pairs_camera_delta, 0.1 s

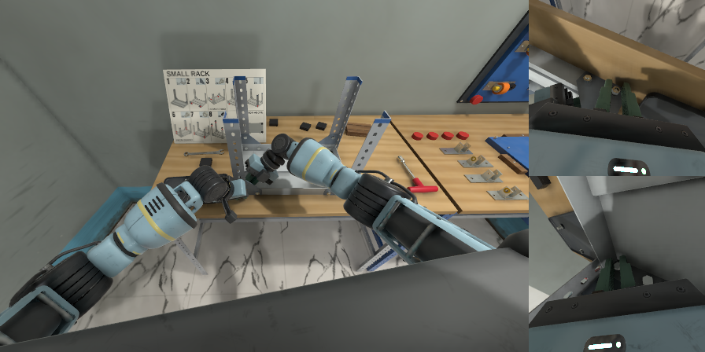R -74 40 701, -68 63 36, 71 46 53, 12. L -82 70 677, 28 24 93, -95 20 23, 18. Base. Head -10 49. Camera 577, 0 -66 -75

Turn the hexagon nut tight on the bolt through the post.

R: position x=-1 y=+1 z=+0 rotation rx=+0.0 ry=-0.1 rz=+0.0 grip=-12 | L: position x=-2 y=-1 z=+0 rotation rx=+0.5 ry=+9.8 rz=-8.6 | base forward=+0 left=+0 turn_left=+0.0 | head pan=-0.2 tilt=+0.0
